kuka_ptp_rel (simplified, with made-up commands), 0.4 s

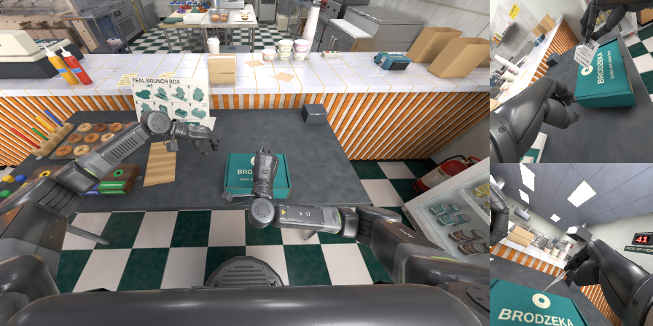R joints 38 26 -83 116 -55 -93 93, 460 -62 207, 85 -5 -52, 50 -17 85, 0, tips 12 43 123, 21 49 125, 4 54 125, -13 49 121, -27 49 109. L joints 57 43 -59 90 89 -56 -32, 515 129 175, 6 -14 -99, -40 90 -16, 19, tips 15 -30 124, 21 -64 126, 4 -64 125, -12 -65 122, -27 -67 109. Torso joints 370. Base. Head -1 51. Camera 69 -1 656, 62 -1 -78, -2 -100 0

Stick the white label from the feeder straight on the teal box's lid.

R: PTP_REL {A1 -7.11, A2 -7.85, A3 6.42, A4 -7.08, A5 -7.13, A6 -5.33, A7 9.98}
L: PTP_REL {A1 2.13, A2 -4.04, A3 -1.24, A4 -3.83, A5 1.63, A6 -4.17, A7 -5.60}
L: GRIP(19.5)
